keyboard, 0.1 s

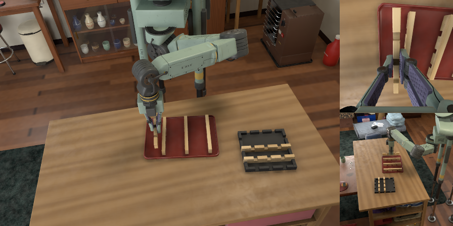R -124 829 739, 0 100 -1, 100 0 5, 11. Base. Camera 906, -6 72 69, 100 8 0

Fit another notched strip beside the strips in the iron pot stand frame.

> d24 r1 s2 q6 x11
